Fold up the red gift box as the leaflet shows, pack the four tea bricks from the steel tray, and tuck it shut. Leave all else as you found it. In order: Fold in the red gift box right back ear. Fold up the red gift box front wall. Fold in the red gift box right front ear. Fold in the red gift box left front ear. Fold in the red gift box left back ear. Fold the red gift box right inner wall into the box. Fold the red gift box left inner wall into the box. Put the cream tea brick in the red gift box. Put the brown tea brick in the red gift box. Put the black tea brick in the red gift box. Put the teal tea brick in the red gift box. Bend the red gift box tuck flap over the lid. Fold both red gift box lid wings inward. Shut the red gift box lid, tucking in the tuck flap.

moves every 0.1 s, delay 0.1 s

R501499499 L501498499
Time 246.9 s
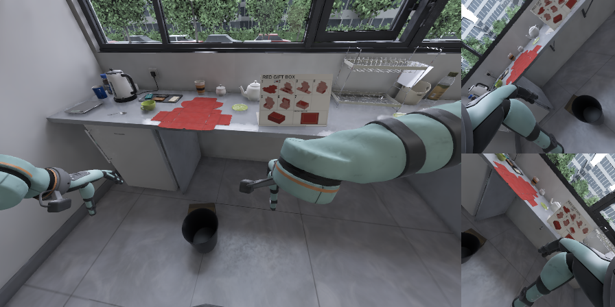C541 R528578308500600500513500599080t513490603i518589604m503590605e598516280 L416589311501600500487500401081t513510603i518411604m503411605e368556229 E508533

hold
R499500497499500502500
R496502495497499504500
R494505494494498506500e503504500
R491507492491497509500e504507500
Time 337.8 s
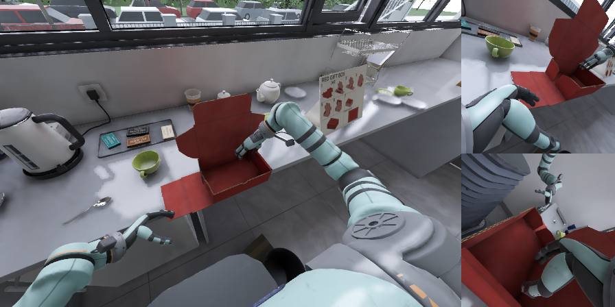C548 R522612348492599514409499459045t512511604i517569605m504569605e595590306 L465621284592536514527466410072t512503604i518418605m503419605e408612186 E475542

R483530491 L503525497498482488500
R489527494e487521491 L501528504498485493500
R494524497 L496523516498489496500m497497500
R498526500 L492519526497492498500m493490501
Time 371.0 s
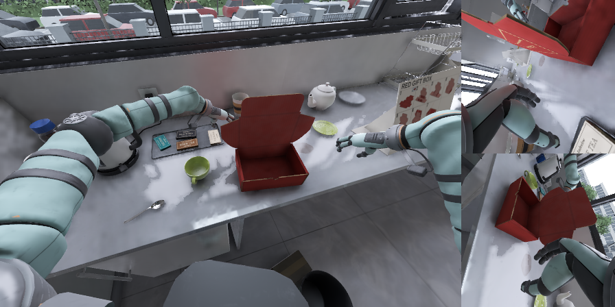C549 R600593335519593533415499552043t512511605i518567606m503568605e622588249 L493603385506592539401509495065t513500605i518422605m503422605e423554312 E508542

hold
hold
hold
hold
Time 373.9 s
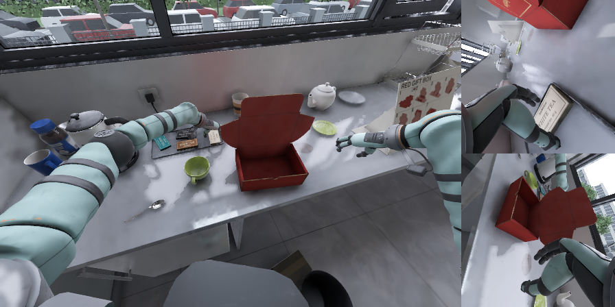C549 R600593335519593532415499552043t512511605i518567606m503568605e622588249 L480626394491594533403500475067t513500605i518421606m503420605e431565312 E508542

L498500498t500494500i500504500m500502500
L497499498t500487501i500509501m500504500
L497499498t500487501i500510501m500505500
L496499498t501488500i500511501m500505500
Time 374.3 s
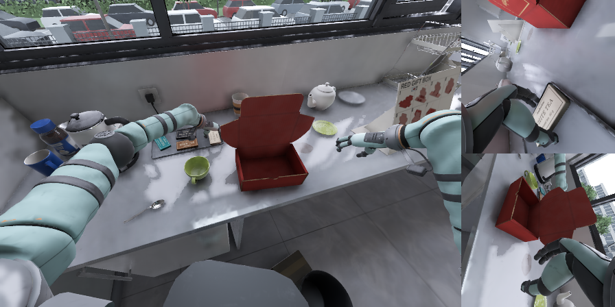C549 R600593335519593532415499552043t512511605i518567606m503568605e622588249 L480626394491594533403500475055t513491606i518423606m503424605e430565312 E508542

L495500498t501492499i500511500
L496502498
L497504498
L498504499t500489498i500517499m500509499
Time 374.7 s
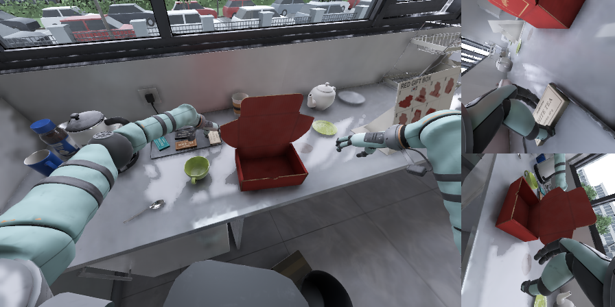C549 R600593335519593532415499552043t512511605i518567606m503568605e622589249 L479626394492594534403501475049t513487605i517425606m503426605e430565312 E508542

L499503499
L498499499t501488497m500509499
L497494499e501494502
L497490499t501486497i500516498e500491502
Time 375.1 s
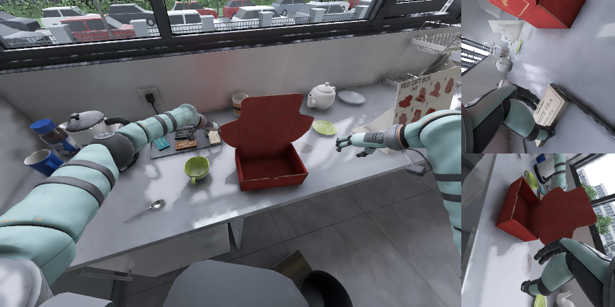C549 R600593335519593532415499552043t512511605i518567606m503568605e621588249 L479626394492594533403500475046t513487604i518427606m503430605e430564312 E508542

L498487498
L499490497t501484498i500513499m500504500
hold
hold
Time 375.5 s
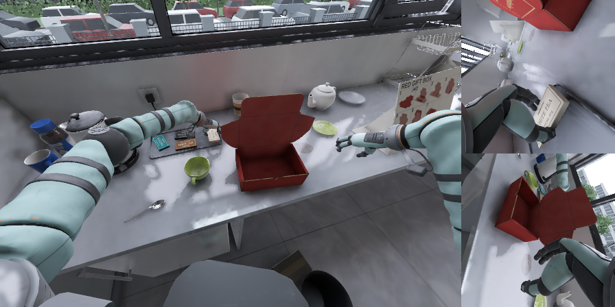C549 R600593335519593532415499552043t512511605i518567606m503568605e622588249 L479623394491594533403500475045t513488604i518429605m503431605e429562312 E508542

hold
hold
hold
L497484491500502499500
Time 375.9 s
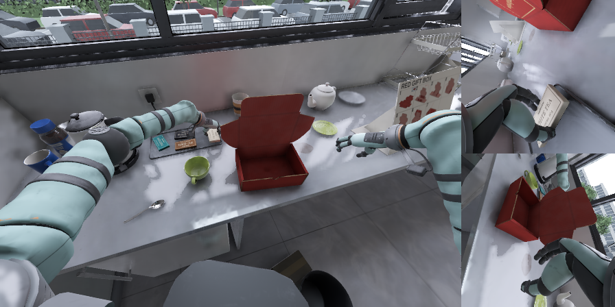C549 R600593335519593532415499552043t512511605i518567606m503568605e622588249 L479623393491594533403500475045t513488605i518429606m503431605e429562312 E508542

L495470482500503498500
L493462476500504498500
L491459472500506498500
L492455467500507497500e467473487
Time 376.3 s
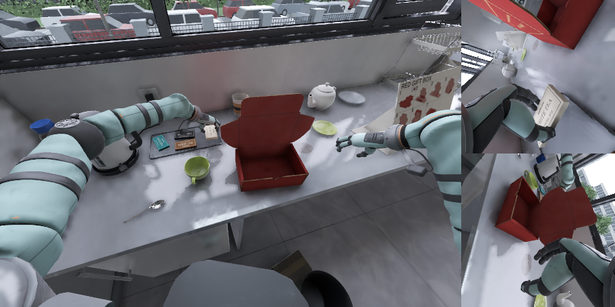C549 R600593335519593532415499552043t512511605i518567606m503568605e622588249 L477608384496594534402502482045t513488605i518429606m503431605e415553308 E508542

L493452464500508497500
L495450461500509497500
L498450459500509497500
L503452458502510497500
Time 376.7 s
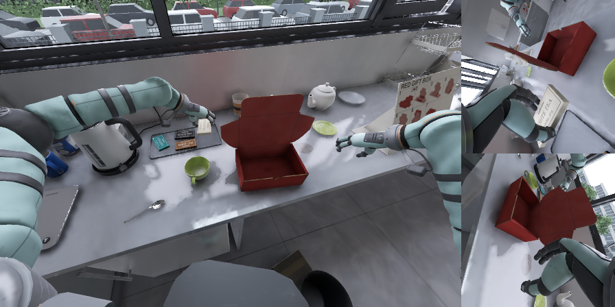C549 R600593335519593532415499552043t512511605i518567606m503568605e622589249 L475587368504593536400507494045t513488605i518429606m503431605e401541300 E508542

L509456457503511497500
L519462456504511497500e490481488
L529469456505512496500
L539483459506512497500
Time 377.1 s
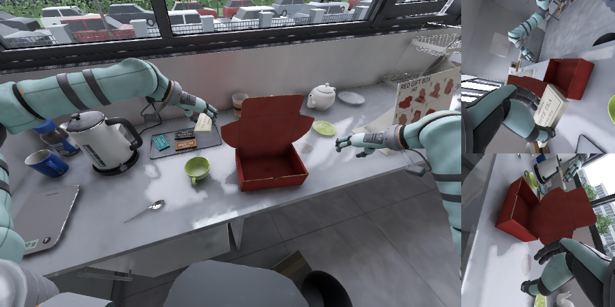C548 R600594335519593532415499552043t512511605i518567606m503568605e622589249 L484571350515590541401511511045t513488605i518429606m503431605e395533295 E508542

L546498464506511497500
L548514473506509497500
L546529481505506497500
L541540489
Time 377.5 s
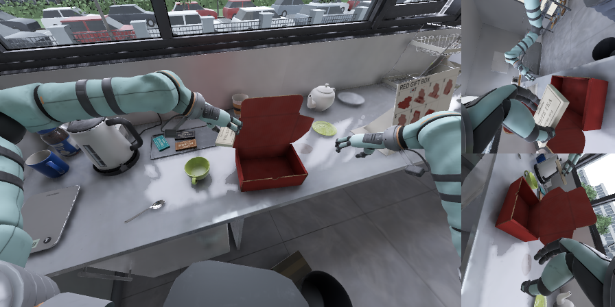C548 R600594335519593532415499552043t512511605i518567606m503568605e621589249 L504577338523586546404513525045t513488605i518429606m503431605e403537302 E508542

L537546495500501498500e532527522
L535549501498498499500
L537548505497494501500
L543541507495489503500
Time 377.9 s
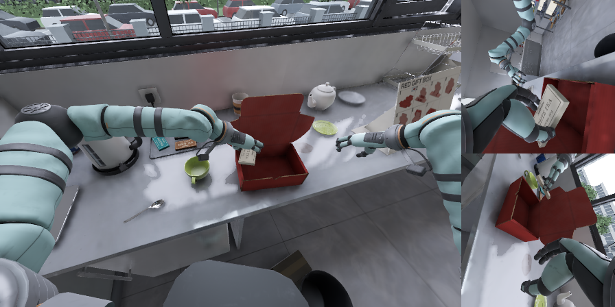C549 R600593335519593532415500552043t512511605i518567606m503568605e622588249 L521598338522587545403513522045t513488605i518429606m503431605e419549311 E508542

L548535508494486505500
L551530508493483507500
L550526508493482508500
L538525505494486506500
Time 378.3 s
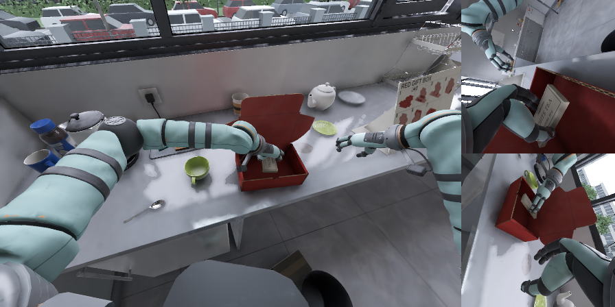C549 R600593335519593532415500553043t512511605i518567606m503568605e622588249 L542613342503593537400504497045t513488605i518429606m503431605e447558315 E508542

L525525502496491504500
L512523501499495502500
L503519501500497500500
L499515500
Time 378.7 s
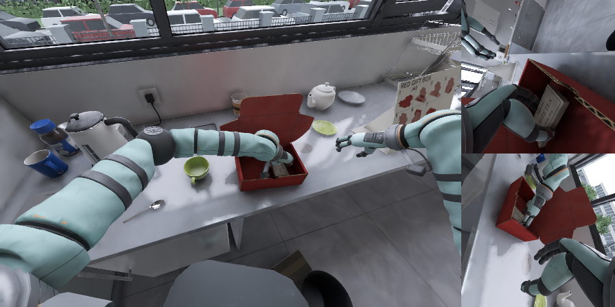C549 R600593335519593532415499552043t512511605i518567606m503568605e621588249 L549624343496594534401500488045t513488605i518429606m503431605e458564312 E508542

L499513499t501488498i499510499m501503499
L500507499t500496500i500503500m500501500
Lt499500500i500499500m500499501
Lt500501500i500498500m500498501
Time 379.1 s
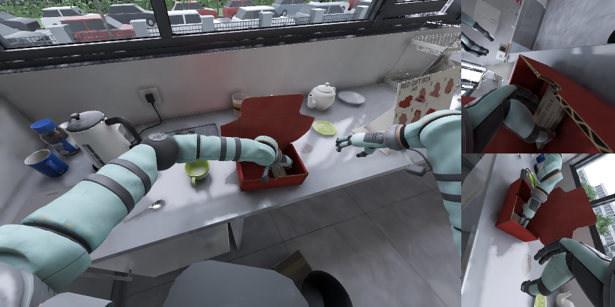C549 R600593335519593532415499552043t512511605i518567606m503568605e622589249 L550627344497594534401501488048t513491605i518429606m502432604e459567312 E508542

Li500497500m501496501
Lt500501500i500497500m501495501
Lt500506500i500494500m501491501
L498499499t500507500m501493501
Li500495500m500497500
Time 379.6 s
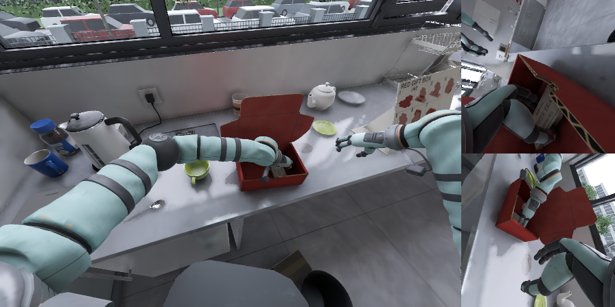C549 R600593335519593532415499552043t512511605i518567606m503568605e621589249 L550627343497594534401501488056t513494605i518425606m503426605e458567312 E508542

Lt500502500i500496500
hold
hold
L495484499502499498500i501498499
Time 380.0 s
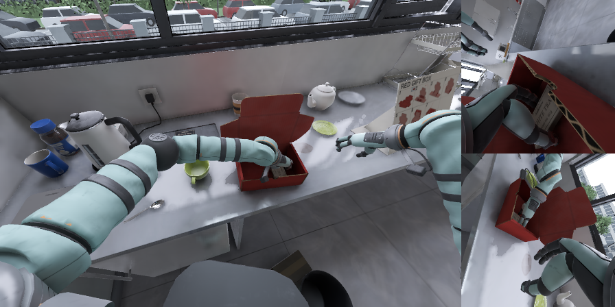C549 R600593335519593532415499552043t512511605i518567606m503568605e622588249 L549627343496594534401500488062t513497605i517421606m503424605e458567312 E508542

L490470498504497495500i501499499
L483463497506495491500i500502500
L475461497508493488500i500504500
L467462495510489485500
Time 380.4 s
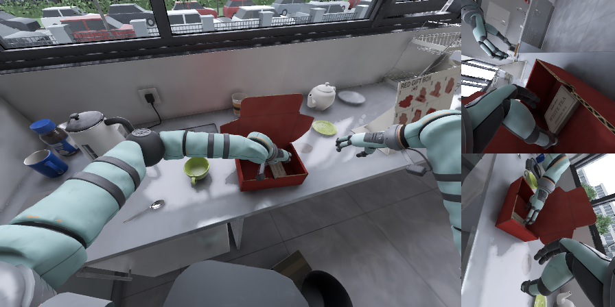C549 R600593335519593532415499552043t512511605i518567606m503568605e621588249 L543613343505591542403514481062t513497605i518422605m503424605e445565313 E508542

L460466494511486483500
L453473494510482484500
L449481494508479486500
L447490494505476489500
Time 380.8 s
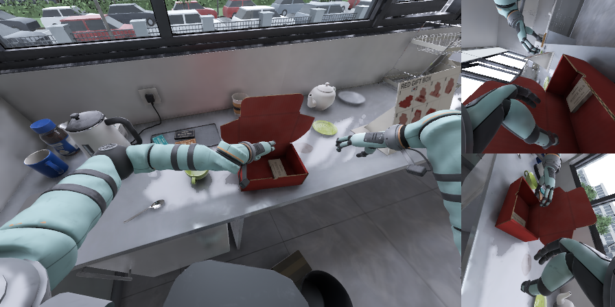C549 R600593335519593532415499552043t512511605i518567606m503568605e622589249 L524601341512581557417540461061t513497605i518424605m503424605e425576306 E508542

L445497494501474493500e473526477
L446504495497473496500e480522479
L449507497494473499500e486521481
L451506501492473501500e492519484
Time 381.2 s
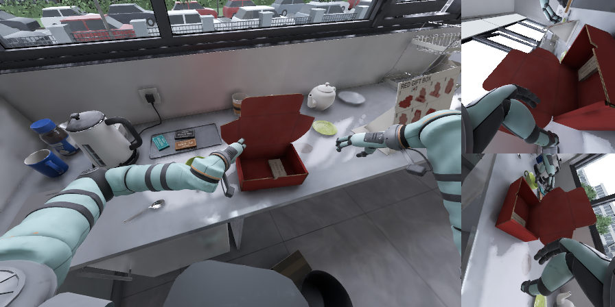C549 R600593335519593532415499552043t512511605i518567606m503568605e622589249 L500601339496583556441543431061t513497605i518424605m503424605e414587297 E508542

L453504507490474501500
L454499520488475499500
L456494534487477497500e496496501
L457496542487479493500e494489504
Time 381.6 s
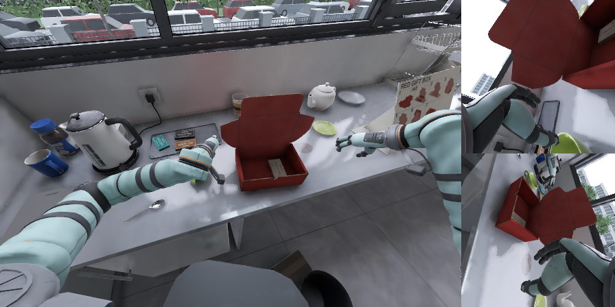C549 R600593335519593532415499552043t512511605i518567606m503568605e622589249 L480602348481591536472530409061t513497605i518424605m503424605e412589294 E508542

L456501545487479490500e494489504
L456506545487479489500e496490504
L457510544489480488500
L460513540490481489500
